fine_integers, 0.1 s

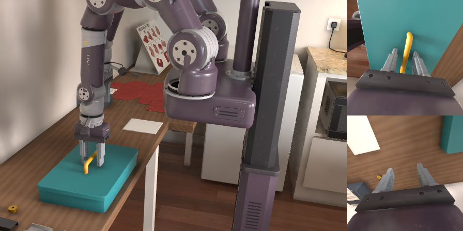R 440 -184 148, 0 0 -100, 3 100 0, 63. L 353 125 73, -1 0 -100, 100 -1 -1, 40. Base. Camera -76 1163 669, 16 -92 -37, -98 -20 6
44031,-18402,14779,-423,-31413,-15,6270,35282,12478,7269,-22269,-22040,42,4039,0,0,0

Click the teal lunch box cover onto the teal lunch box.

44029,-18401,14764,-423,-31412,-2,6270,35411,12521,8141,-22273,-22052,36,4038,0,12,-1
